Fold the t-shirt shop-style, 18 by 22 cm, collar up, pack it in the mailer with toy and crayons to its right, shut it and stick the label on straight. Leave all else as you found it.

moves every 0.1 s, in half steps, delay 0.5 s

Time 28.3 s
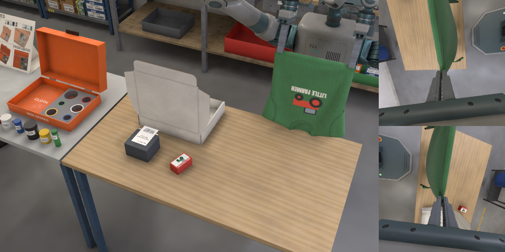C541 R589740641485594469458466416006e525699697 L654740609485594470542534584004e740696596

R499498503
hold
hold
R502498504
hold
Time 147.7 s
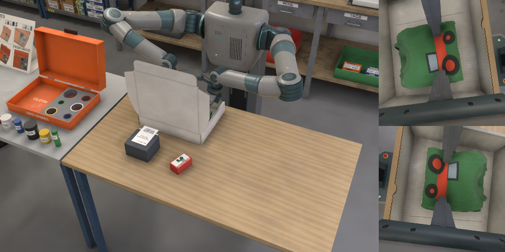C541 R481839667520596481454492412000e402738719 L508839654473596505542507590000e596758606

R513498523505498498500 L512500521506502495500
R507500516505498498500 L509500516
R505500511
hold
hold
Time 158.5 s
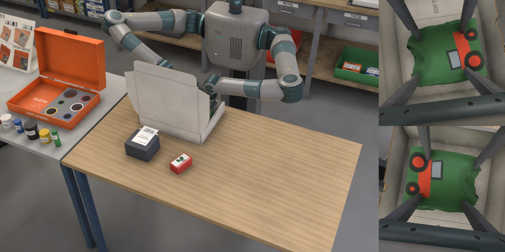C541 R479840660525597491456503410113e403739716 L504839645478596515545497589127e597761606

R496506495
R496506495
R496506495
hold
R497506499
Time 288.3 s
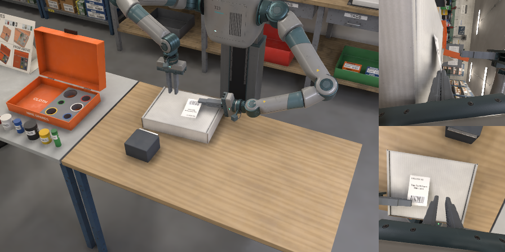C541 R473805661500600500407500536020e417705718 L503821664407510536484403485000e647790646

R521512484
R541526466
R555536451e553526434
R557540447e558526434
R554540454498500501500e554528440
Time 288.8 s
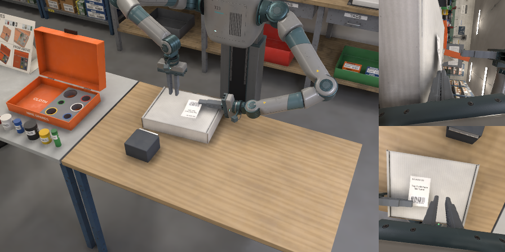C541 R473806660500600500407500536020e418706717 L503822664407510536484403485000e647791646

R548540461498500501497
R538540467
R530538473
R523540478
R519540485
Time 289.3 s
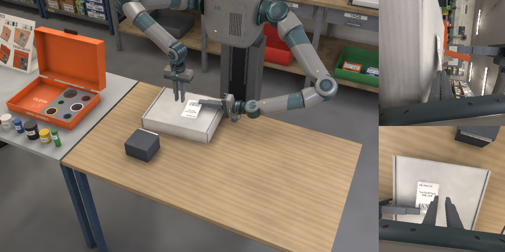C541 R481812652500600501407500536020e425709708 L503822664407510536484403485000e647791646

R514538487
R512534492
R506526495
R502520499
R499514503
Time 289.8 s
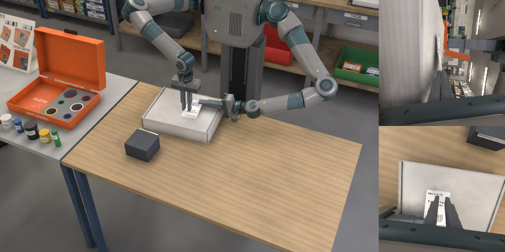C541 R489820646500600501407499536017e433715699 L503822664407510536484403485000e647791646

R499510503
hold
L499498503500500500510
L499498503500500500507
L501496502
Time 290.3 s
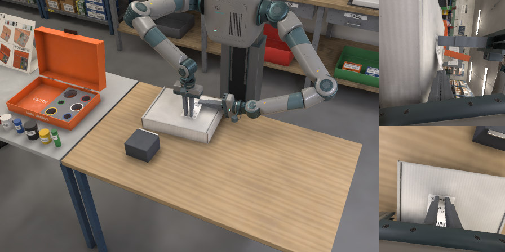C541 R490826644500600500407499536017e435720696 L503822664407510536484403485000e647791646

L501494502500500500505
hold
L504494500
L510496498
L514496496
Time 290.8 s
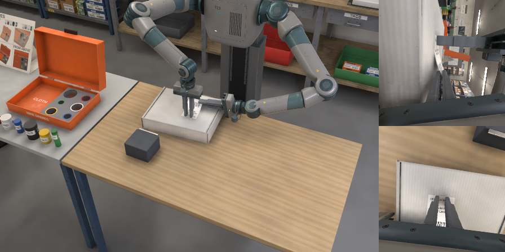C541 R490827644500600500407500536017e435720696 L503822664407510536484403485004e647791646

L517496494
L519496494
L523494492
L525494493
L525492493
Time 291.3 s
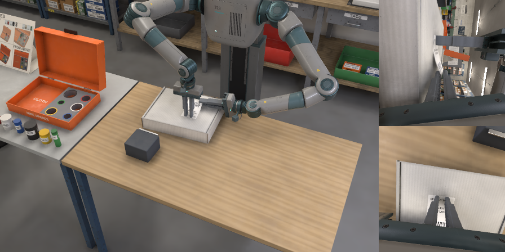C541 R490827644500600500407500536017e435720696 L504821664407510536484403485008e648791647

L527494492
L524492491
L526494490
L524492491
L518494496
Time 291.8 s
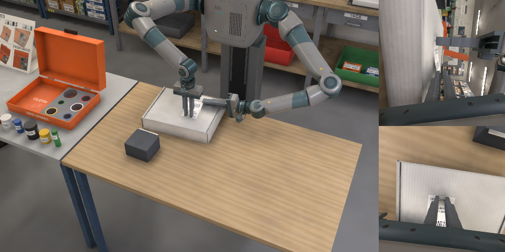C541 R490827644500600500407500536017e435720696 L509820662407510536484403485008e651789648

hold
L503498501
hold
hold
hold
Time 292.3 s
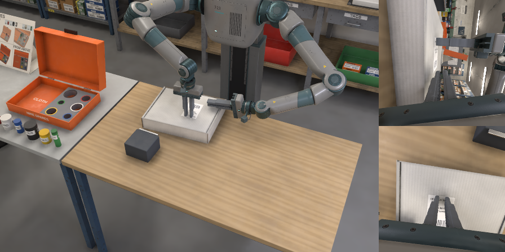C541 R490827644500600500407500536017e435720696 L514819660407510536484403485008e656786649

R499496503 L512496497
R500488504 L527492492
R504484514 L538486487
R508484523 L542482485
R510490533 L543478487e528468505
R510498533 L542478485e527468505
R507506525 L542476485
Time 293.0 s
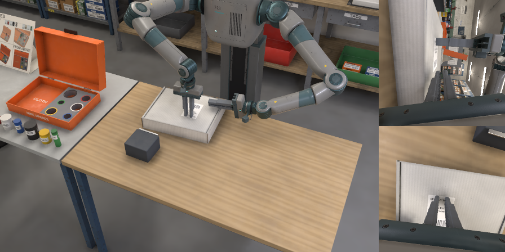C541 R490827644500600500407500536017e435720696 L515819660407510536484403485008e657786650

R504512514 L542474485500502500505
R501514506 L543472483
R500512504 L544468485500500500505
R499508503 L543464483
L544460485500500500506
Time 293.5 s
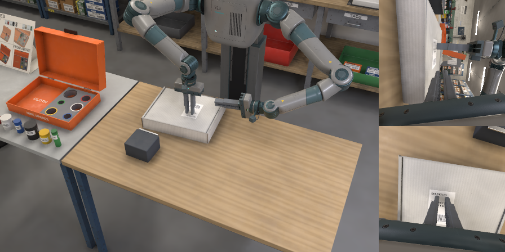C541 R492825648500600500407500536017e434718697 L523816656407510536484403485008e664780652

L544456485
R499502503 L545454484500500500505
R499496503 L544452485
R500488504 L543450483500500500505
R502484514 L542450485
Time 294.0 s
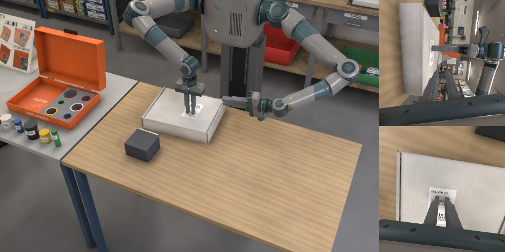C541 R492827649500600500407500536017e434719697 L532811652407510536483403485018e670774654

R506484523 L540448486500502500506
R510490531e502484504 L541450488
R510498533 L538452487500500500517
R508506523 L536454488
R504512514 L536454488500500500518
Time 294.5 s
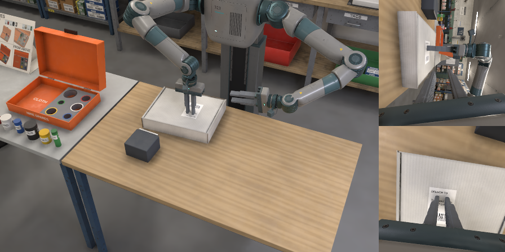C541 R492827649500600500407500536017e434719697 L541802648407510536483403485034e677766658

R501514506 L536452488
R500512504 L536452488500500500517
R499508503 L534450489
L534452489500500500518
L531456490
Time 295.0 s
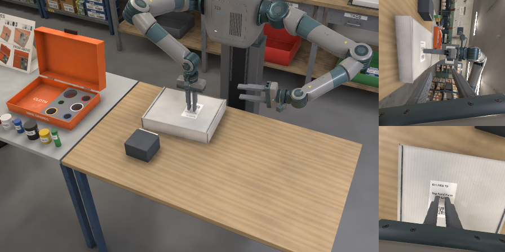C541 R494825654500600500407500536017e434716698 L549792645407511536483403484057e682759662

R499502503 L527462492500500500517
R499496503 L520470495
R500488504 L514478496
R502484514 L508486498
R506484523
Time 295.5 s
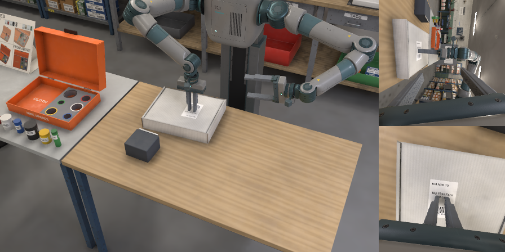C541 R494827654500600500407500536017e434717698 L557783642407511536483403485111e687753666

R510490531
R510498531
R508506523
R504512514
R502514508
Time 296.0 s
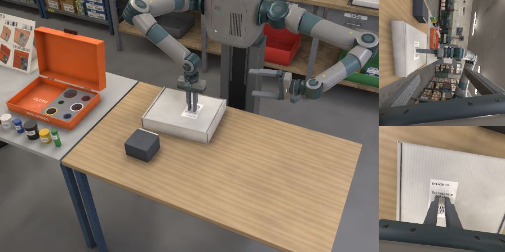C541 R495827655500600500407500536017e434717698 L561778641407511536483403484128e689750668

R500514504
hold
hold
hold
R499502503
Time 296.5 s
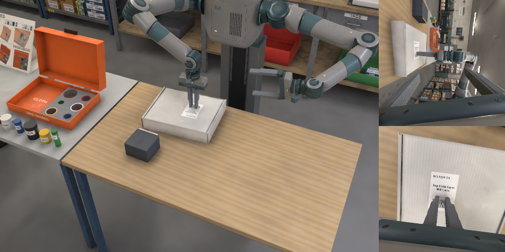C541 R496826659500600500407500536017e434716698 L561777641407511536483403485128e689750668

R499496503
R500488504
R504484514
R506484523
R510490531
R510498531
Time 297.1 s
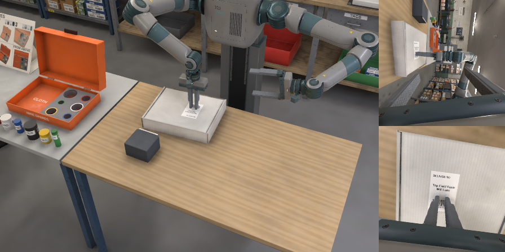C541 R496827660500600500407500536016e434716698 L561777641407511536483403485128e689750668

R506506523
R504512514
R502514508
R500512504
R499508503
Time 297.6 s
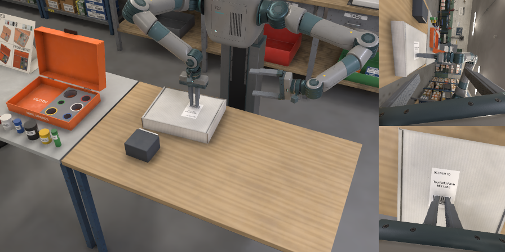C541 R497825662500600500407500536017e434715699 L561777641407511536483403485128e689750668

hold
hold
hold
hold
hold
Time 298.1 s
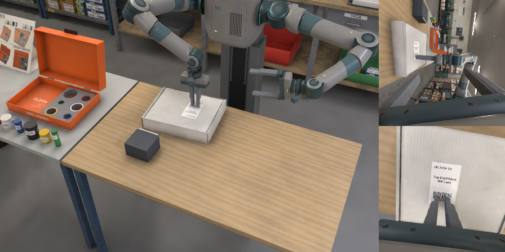C541 R498827665500600500407500536017e434716698 L561777640407511536483403484128e689750668

R499496503e504494498
R499488503500500500517
R499484503
R501484502500500500534
hold
R499496503
R499500503
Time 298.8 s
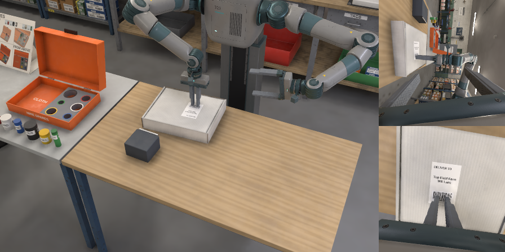C541 R498827665500600500407500536017e434716699 L561777641407511536483403485128e689750668

R499502503
R499506503
R499510503
R499512503
R499512503
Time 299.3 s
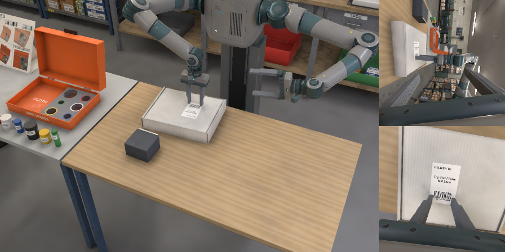C541 R498825665500600500407500536052e434714699 L561777641407511536483403484128e689750668

hold
hold
hold
R499502503
R499496503
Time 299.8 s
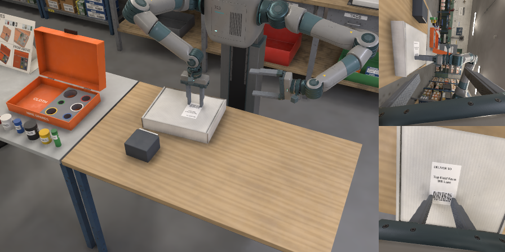C541 R498827665500600500407500536052e434715698 L561777640407511536483403484128e689750668

R498488501
R497484493
R493482484
R489490476
R488498475
R489506481
R493512490
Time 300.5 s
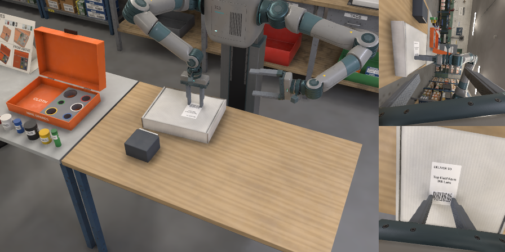C541 R498827665500600500407500536052e434715698 L561777640407511536483403484128e689750668

R497514499
R499512503
R499508503
hold
hold
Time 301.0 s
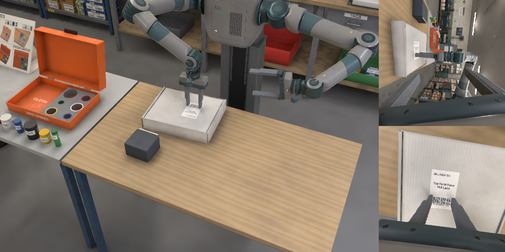C541 R497826660500600500407500536052e434715699 L561777640407511536483403484128e689750668

R499502503
R499496503
R498488501
R495484494
R493482484
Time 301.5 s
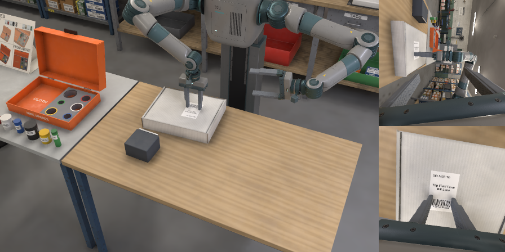C541 R496827660500600500407500536052e434717698 L561777641407511536483403485128e689750668

R489490476
R488496475
R491500480
Re505498498
hold
hold
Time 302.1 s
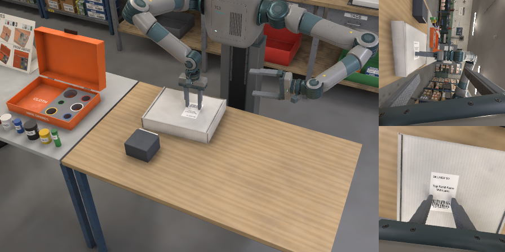C541 R496826659500600500407500536052e434716699 L561777640407511536483403484128e689750668

hold
hold
R499500503
hold
R499500503
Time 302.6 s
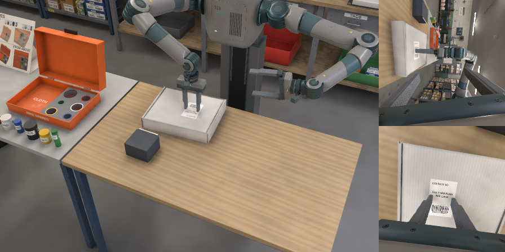C541 R494825655500600500407500536052e434716698 L561777640407511536483403484128e689750668

R498500501
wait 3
R499504503
R499510503
R499514503
R499512503
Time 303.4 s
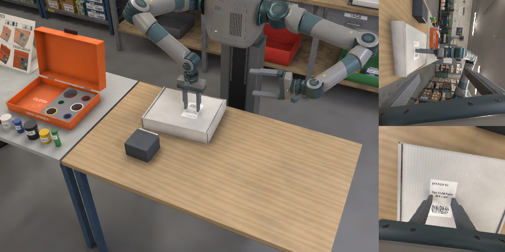C541 R494825654500600500407500536052e434716698 L561777640407511536483403485128e689750668

R499508503
hold
hold
R499504503
R499498503
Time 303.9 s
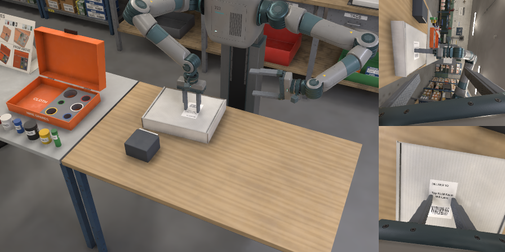C541 R494827654500600500407500536052e435717698 L561777641407511536483403484128e689750668

R498490501
R495486494 L499496503
R492484482
R488488475
R488496473
R491506480
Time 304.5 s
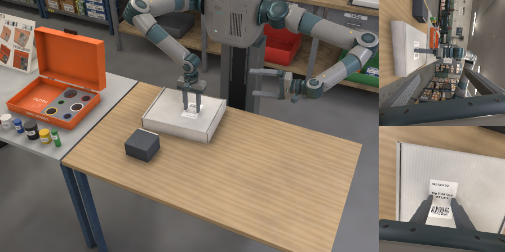C541 R494827654500600500407500536052e434717698 L561777640407511536483403484128e689750668

R493512490
R497514497
R498512501
hold
hold
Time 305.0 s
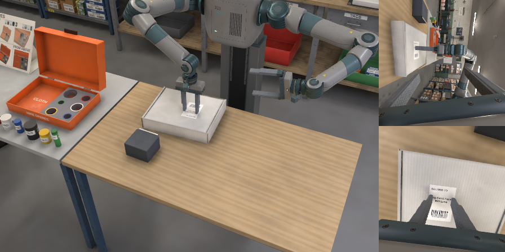C541 R493825650500600500407500536052e435717698 L561777641407511536483403485128e689750668

hold
hold
R499498503
R498490501
R495486494
